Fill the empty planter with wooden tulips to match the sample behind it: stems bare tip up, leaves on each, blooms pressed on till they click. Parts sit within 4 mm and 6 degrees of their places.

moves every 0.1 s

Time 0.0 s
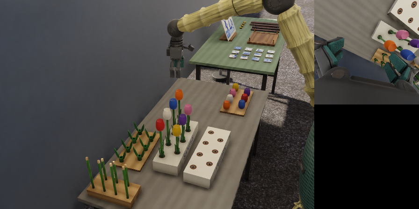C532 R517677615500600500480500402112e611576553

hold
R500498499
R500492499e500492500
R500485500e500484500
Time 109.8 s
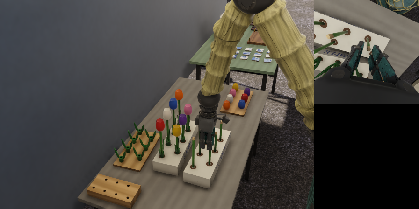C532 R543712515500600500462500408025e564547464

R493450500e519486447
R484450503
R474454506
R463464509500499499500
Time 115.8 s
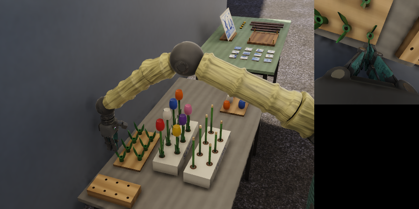C532 R435735540500600500465500406003e521605493

R501473499500504500500e506484495
R503465499500508500500
R506457499500513500500
R510452497500516500500
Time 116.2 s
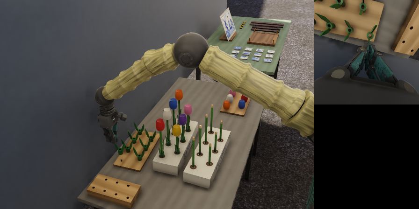C532 R437720540500600500454500411003e524596490

R515450494500518500500
R520451493500518499500
R525454493500518499500
R529457492500518499500
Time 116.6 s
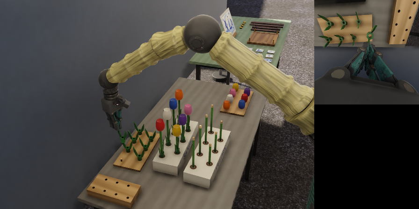C532 R445699537499600500432500426003e533579482

R534460491500518499500
R538463490500518499500
R540467489500518499500
R542470489500519499500e525471470
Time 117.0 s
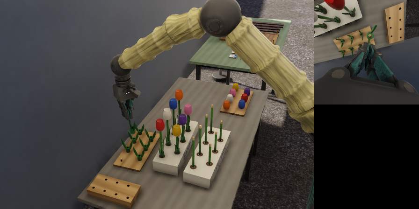C532 R461683533499600500415500447003e544563472

R543472489500519499500e526473469
R545474488500518499500e527474470
R546476488500518499500e527476470
R547478488500518499500e527479470
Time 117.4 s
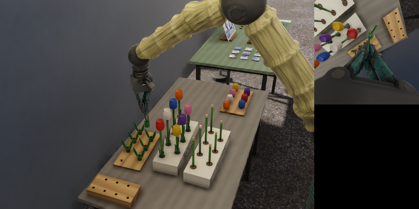C532 R480671528499600501404499473003e556552459

R548481488499518499500e527481469
R548483487499518499500e526484469
R549485487500518499500
R548488488500518499500
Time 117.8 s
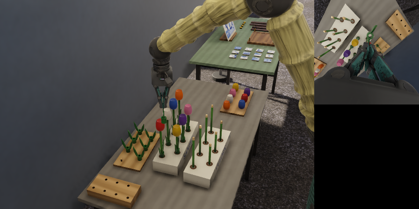C532 R501664523499600500400499500003e569544445

R545493488500516499500
R541498489500515499500
R535505491500513499500
R529511492500512499500
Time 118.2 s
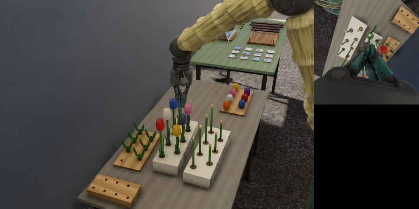C532 R517662519499600500402499521003e577541435

R523519494500511499500
R518525496500511499500
R511527498500510499500
R505525499500508500500
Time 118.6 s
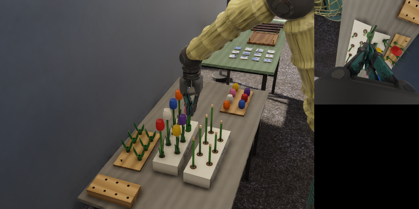C532 R526672516500600500408500538003e574542433

R501519499
R501512499
hold
hold
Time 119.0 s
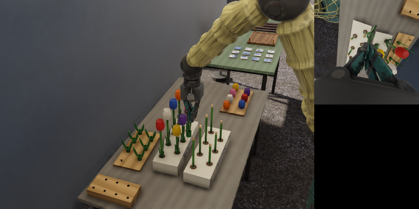C532 R527678516500600500409500542003e571543436

hold
R500500500
hold
hold
